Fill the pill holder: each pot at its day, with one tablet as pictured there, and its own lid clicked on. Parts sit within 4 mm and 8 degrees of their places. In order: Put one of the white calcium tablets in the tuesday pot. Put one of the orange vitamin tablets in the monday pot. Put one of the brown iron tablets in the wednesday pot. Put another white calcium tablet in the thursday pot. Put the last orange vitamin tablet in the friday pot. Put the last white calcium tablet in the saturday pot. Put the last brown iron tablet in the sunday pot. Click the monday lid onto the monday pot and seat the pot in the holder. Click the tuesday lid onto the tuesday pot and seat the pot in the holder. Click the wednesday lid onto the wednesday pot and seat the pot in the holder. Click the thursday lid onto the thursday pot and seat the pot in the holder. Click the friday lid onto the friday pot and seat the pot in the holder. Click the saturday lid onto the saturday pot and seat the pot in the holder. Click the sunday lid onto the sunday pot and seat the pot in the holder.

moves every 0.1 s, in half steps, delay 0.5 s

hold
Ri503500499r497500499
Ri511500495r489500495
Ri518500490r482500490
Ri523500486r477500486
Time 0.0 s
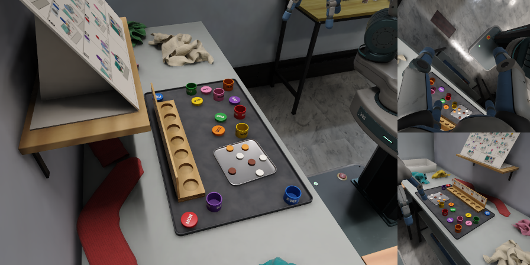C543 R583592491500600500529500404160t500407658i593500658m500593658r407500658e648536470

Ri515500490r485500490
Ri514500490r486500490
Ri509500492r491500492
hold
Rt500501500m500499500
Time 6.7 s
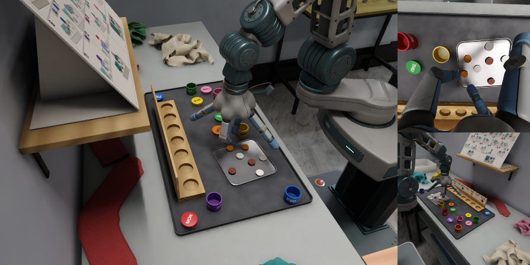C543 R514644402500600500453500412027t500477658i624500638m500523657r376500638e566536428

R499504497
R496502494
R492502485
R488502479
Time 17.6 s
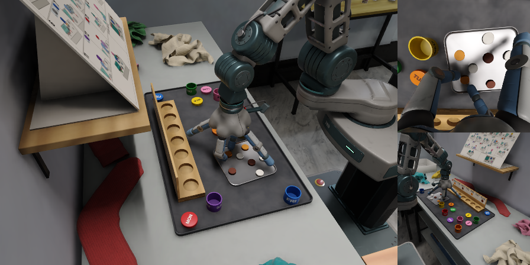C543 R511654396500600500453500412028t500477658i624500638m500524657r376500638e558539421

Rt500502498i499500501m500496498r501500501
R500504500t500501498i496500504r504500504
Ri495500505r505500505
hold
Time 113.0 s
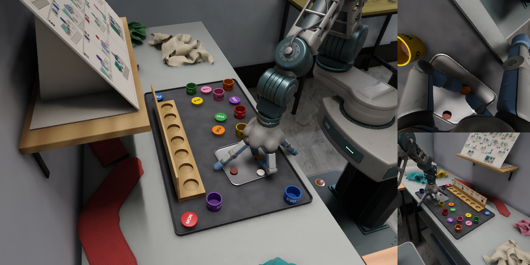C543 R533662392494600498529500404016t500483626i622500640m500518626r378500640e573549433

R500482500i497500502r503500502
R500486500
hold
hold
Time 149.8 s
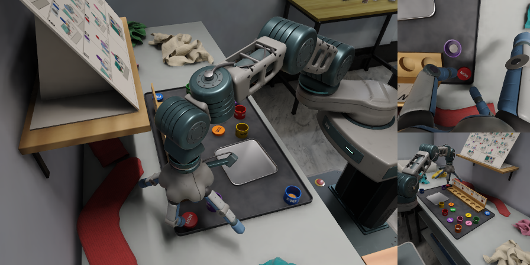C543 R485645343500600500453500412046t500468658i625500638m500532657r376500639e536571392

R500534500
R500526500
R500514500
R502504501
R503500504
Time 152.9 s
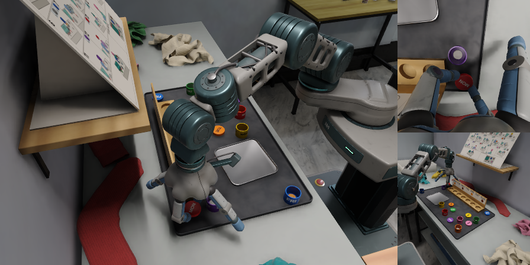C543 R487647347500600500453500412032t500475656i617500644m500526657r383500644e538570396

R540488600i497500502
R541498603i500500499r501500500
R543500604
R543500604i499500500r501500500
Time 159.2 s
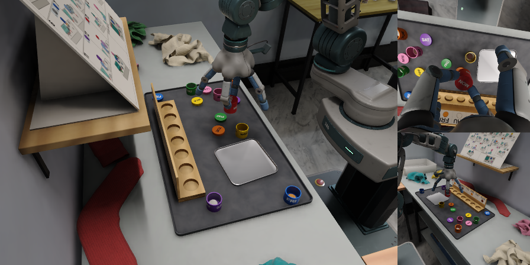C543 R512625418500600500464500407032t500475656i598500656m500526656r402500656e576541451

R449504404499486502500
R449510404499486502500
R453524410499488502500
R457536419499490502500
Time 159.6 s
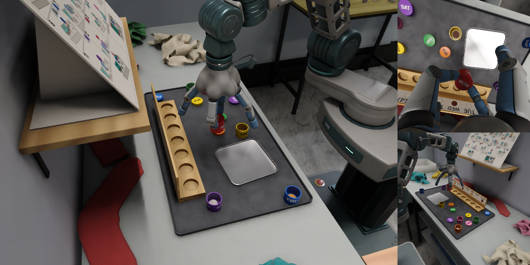C543 R502625397501600500473500404032t500475656i598500656m500526656r402500656e562546438

R471542446499492502500
R485540472499494502500
R495528491
R498516499
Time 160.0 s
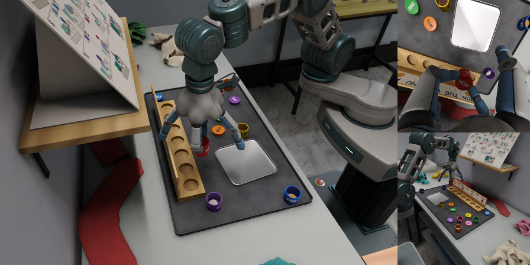C543 R491627377501600500483500401032t500475656i598500656m500526656r402500656e549553422

hold
hold
hold
hold
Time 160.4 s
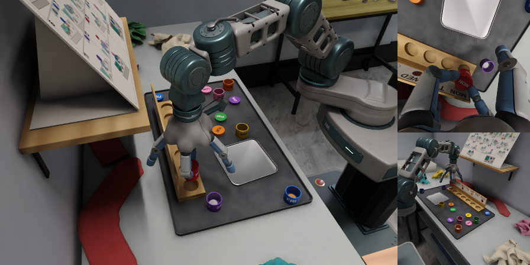C543 R486635366500600500488500401032t500475656i598500656m500526656r402500656e541560411

R500508500e497512501
R500518500
R500526500
R500526500
R502524501
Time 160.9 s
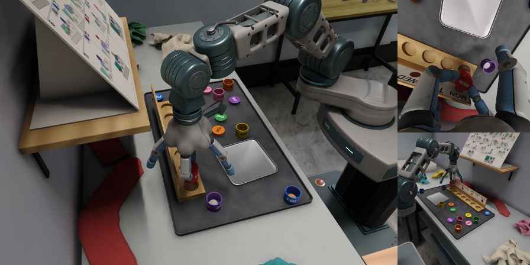C543 R486637366500600500488500401032t500475656i598500656m500526656r402500656e541561411

R500520500
R500518500
R500516500
R499514502
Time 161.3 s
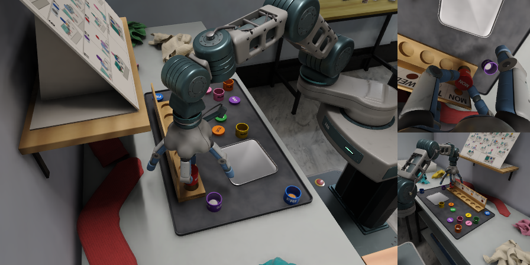C543 R486640366500600500488500401032t500475656i598500656m500526656r402500656e541563411

R500512500
hold
hold
hold
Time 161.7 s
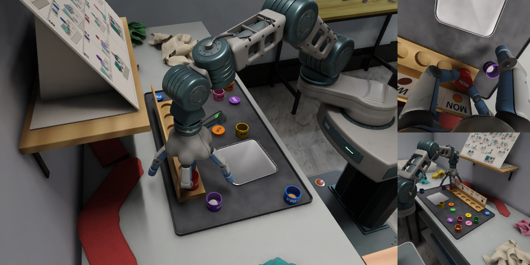C543 R486644366500600500488500401032t500475656i598500656m500526656r402500656e540564411

Rt500517492i499500500m500472485
R499498502500502500500t500506498i499500500m500490496
Rt500499500i501500500m500501500
Rt500497500i501500500m500503500
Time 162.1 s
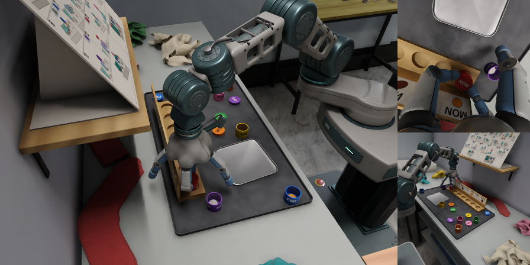C543 R486647366500600500488500401032t500475656i598500656m500526656r402500656e540565411

Rt500496500m500504500
hold
Ri503500498m500503500r497500498
R500498500t500498500i514500492m500503500r486500492
R500482500t500498500i515500491r483500490
R501462503t500498501i515500491r483500489
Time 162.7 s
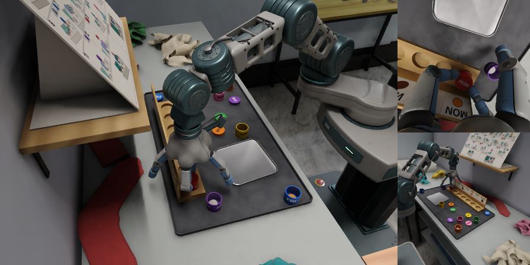C543 R486647366500600500487500401037t500472656i598500656m500528657r402500656e540565411

R508434515t500498501i513500491r487500490
R513418533i511500491m500501501r490500492
R524424561500504500500r493500494
R531444582501510498500i504500496
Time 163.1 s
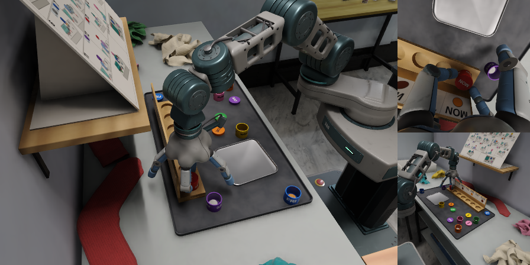C543 R486646366500600500488500401043t500469656i602500653m500532657r399500654e540564411

R537466596501518498500
R538482604501526498500
R541494607501532498500
R542502605501534498500e554476571
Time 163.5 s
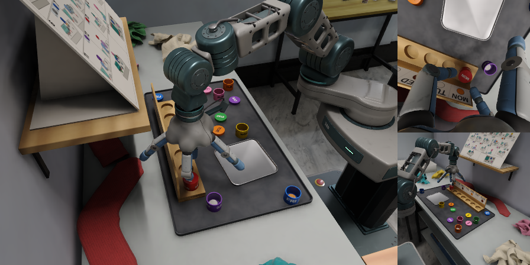C543 R487634370500600500488499401047t500467657i620500642m500533657r380500642e543559415

R541516603501532498500e550482565
R536530598500532500500e545488558
R530552584500532500500e532496545
R524570565501530498500
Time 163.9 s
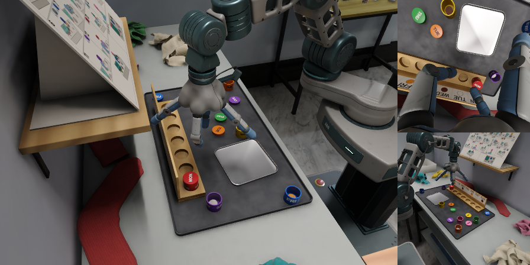C543 R494626389500600500475500403048t500467657i623500639m500534658r376500638e553550430

R515570538501522498500
R507554517500512500500
R503532504
R500516500500502500500
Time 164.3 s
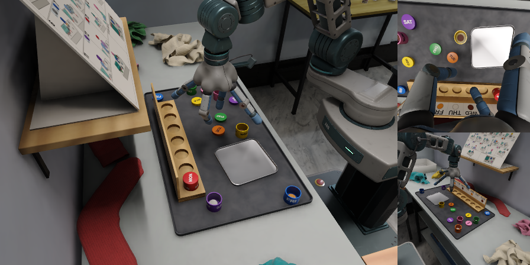C543 R502629411500600500452500412048t500467657i624500639m500534658r376500638e565545444

hold
R500502500
hold
hold
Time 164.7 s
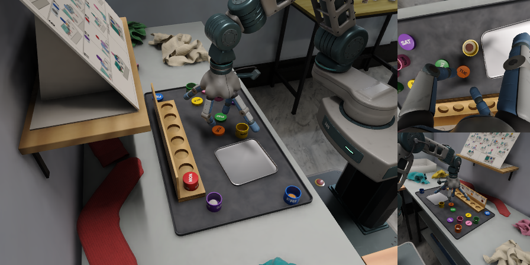C543 R506642421500600500439500421048t500467657i624500639m500534658r376500638e566547447

R500516500
R499532502
R499542502
R500544500
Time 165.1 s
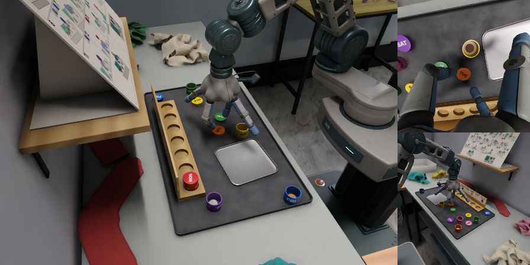C543 R506645421500600500438500422048t500467657i624500639m500534658r376500638e565547447

R500532500
R500518500
hold
hold
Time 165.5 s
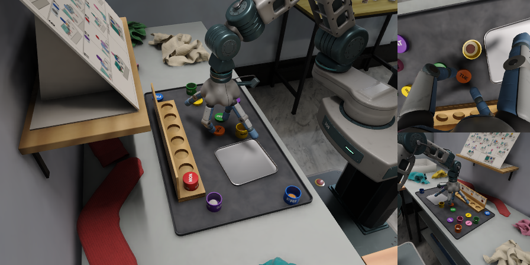C543 R506649421500600500438500422048t500467657i624500639m500534658r376500638e564548447

hold
R500500500t500505500m500494500
R500502500
Rt500505500m500494500
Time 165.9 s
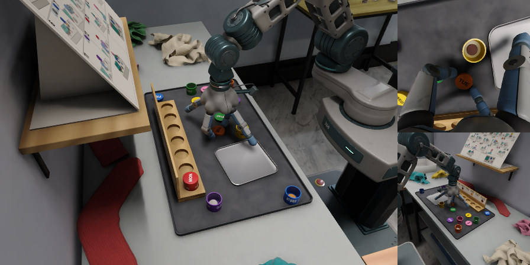C543 R506655421500600500438500422048t500467657i624500639m500534658r376500638e561550446

Rt500505500m500494500
Rt500505500m500494499
R500498500t500501500m500497499
R500488500t500509495i499500501m500483492r503500503
R501474503t500518491i496500504m500470484r506500505
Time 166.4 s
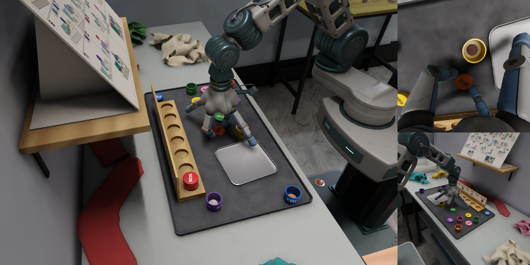C543 R506655421500600500438500422039t500471657i624500639m500529658r376500638e561550445

R503458513500498500500t500524487i493500506m500463477r507500506
R506448529i493500506r507500505
R510448556500496500500i493500506r507500505
R517458580i493500505r507500505
R519474596500496500500i494500504r507500505
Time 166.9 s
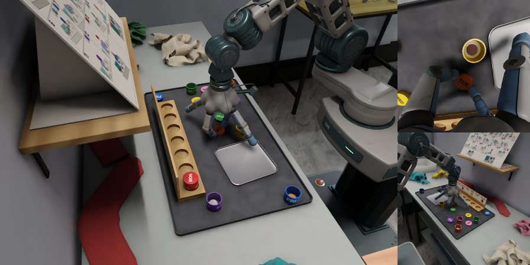C543 R506654421500600500438500422034t500473658i623500639m500527658r377500639e561550446

R519486601500496500500i495500503r507500505e538494545
R519494601501496498500i493500504r507500504e531500542
R521498602501496498500i493500504r507500504e530498539
R520502604500496500500i493500504r508500504e525500539
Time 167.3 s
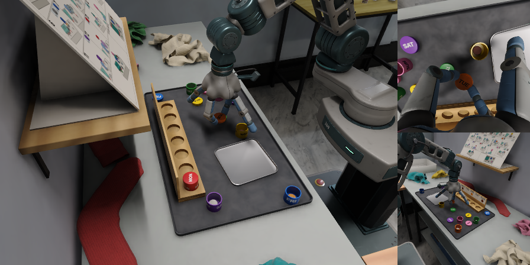C543 R507644427500600500439500421032t500475656i616500645m500526657r385500645e567546450

R520502604502496501500i493500504r507500504
R520502599502496501500
R518504589
R513506569501498498500
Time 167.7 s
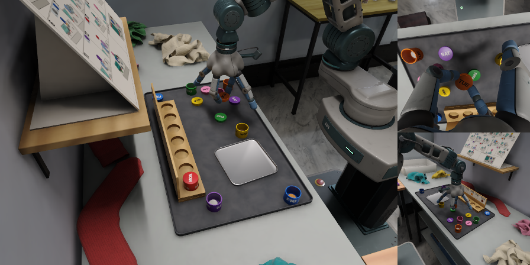C543 R511640448500600499442500419032t500475656i609500650m500526657r393500651e575544460

R509508549
R506508525
R501504512
hold
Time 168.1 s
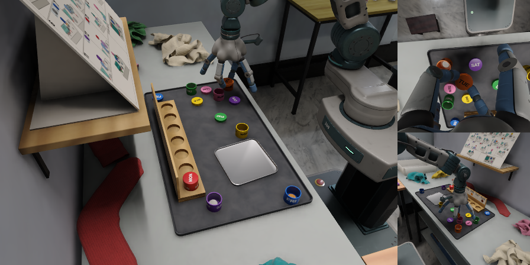C543 R515641470500600500444500417032t500475656i601500655m500526657r401500655e580544468

hold
hold
R500510500
R500520500
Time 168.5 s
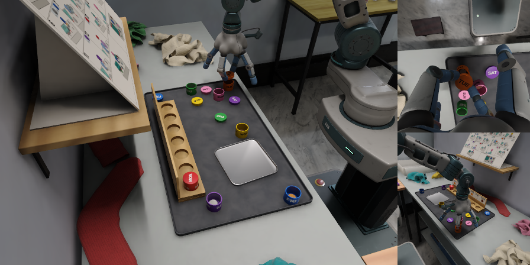C543 R518642481501600500445500416032t500475656i600500655m500526657r402500656e581545472

R500522500
R500520500
R500516500
R500512500
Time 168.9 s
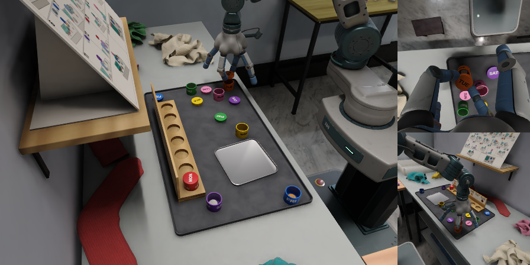C543 R518642482501600500445500416032t500475656i600500655m500526657r402500656e581545472

R500512500
R500516500
R500520500
R500526500500500500500
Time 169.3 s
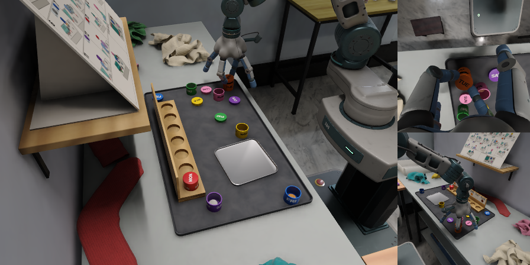C543 R517647482501600500445500416032t500475656i600500655m500526657r402500656e579546472

R500528500
R500528500
R500528500
hold
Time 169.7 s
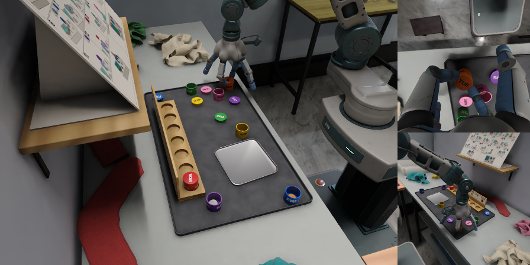C543 R517649482500600500445500416032t500475656i600500655m500525657r402500656e578546472

R502512501
R502500501
R500484500
R500468500
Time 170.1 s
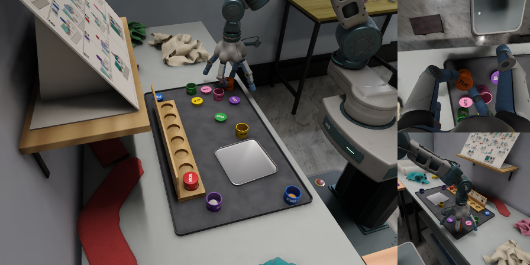C543 R517650482499600500445500416032t500474656i600500655m500525656r402500656e578546472

R500462500
R500466500
R500476500
R500484500
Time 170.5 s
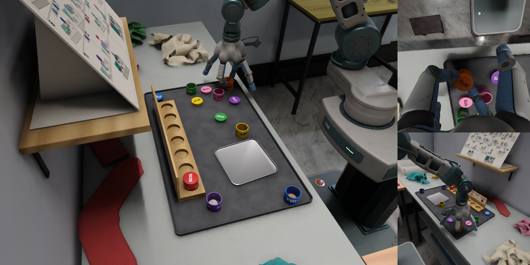C543 R517650482500600500445500416032t500474656i600500655m500525656r402500656e578546472

hold
hold
hold
R500488500
